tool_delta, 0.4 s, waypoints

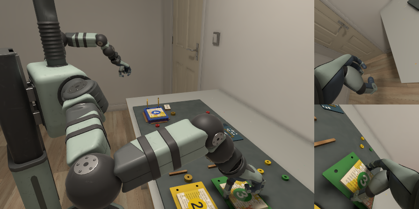R 222 434 405, 1 100 1, 97 -2 23, 78, tips 13 -7 103, 20 83 106, 5 82 105, -8 34 55. L -212 333 1261, 0 100 0, -69 0 -72, 17, tips 14 -19 90, 14 -60 91, 6 -36 63, -8 -34 56. Base. Camera 469, -1 39 92, 100 2 0

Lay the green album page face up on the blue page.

R500500500500500500483t500523502i500488501m500490501r500500496 L500500500500500500501t500500500i500500500m500500500r500500500 B500500500
